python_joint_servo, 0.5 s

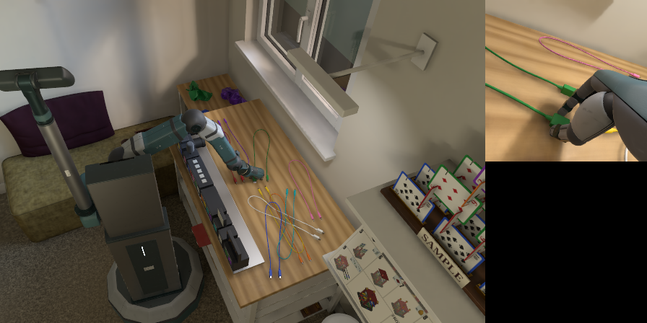R joints 89 58 98 -17 27, 97 -617 796, 27 -10 -96, -35 -94 0, 9, tips 14 26 125, 17 56 126, 6 43 69. Torso joints 670. Base. Camera -1071 -132 2351, 62 -22 -75, -29 -96 4
arm.servo_j([1.558, 1.017, 1.712, -0.290, 0.471])
arm.gripper.move(0.009)
arm.move_thumb(0.014, 0.026, 0.125)
arm.move_index(0.017, 0.056, 0.126)
arm.move_middle(0.006, 0.043, 0.069)
torso.move(0.670)
base.move(0.000, 0.000, 0.000)

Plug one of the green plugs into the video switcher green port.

arm.servo_j([1.555, 0.985, 1.725, -0.269, 0.463])
arm.gripper.move(0.000)
arm.move_thumb(0.013, 0.035, 0.123)
arm.move_index(0.018, 0.046, 0.122)
arm.move_middle(0.006, 0.043, 0.065)
